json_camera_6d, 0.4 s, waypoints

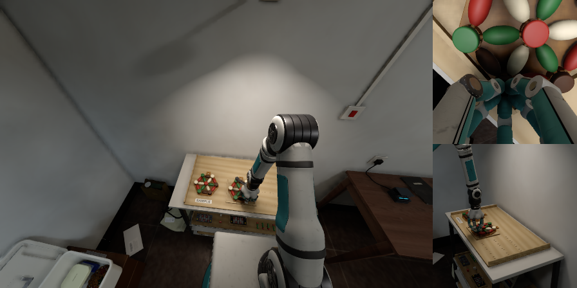R 198 343 917, 0 70 71, 99 8 -7, 9, tips 0 -13 146, 11 -4 146, 7 10 146, -8 10 146, -12 -4 147. Base. Camera 953, 0 -71 -71
{"arm": {"position": [0.198, 0.343, 0.917], "rotation": [0.108, -0.709, 0.697, 0.994, 0.080, -0.073], "gripper": 0.009, "thumb": [0.000, -0.013, 0.146], "index": [0.011, -0.004, 0.146], "middle": [0.007, 0.010, 0.146], "ring": [-0.008, 0.010, 0.146], "little": [-0.012, -0.004, 0.147]}, "base": [0.000, 0.000, 0.000]}

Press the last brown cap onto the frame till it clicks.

{"arm": {"position": [0.223, 0.323, 0.896], "rotation": [0.110, -0.705, 0.701, 0.994, 0.081, -0.074], "gripper": 0.041, "thumb": [0.000, -0.030, 0.147], "index": [0.028, -0.009, 0.147], "middle": [0.018, 0.024, 0.147], "ring": [-0.017, 0.024, 0.146], "little": [-0.028, -0.009, 0.147]}, "base": [0.000, 0.000, 0.000]}
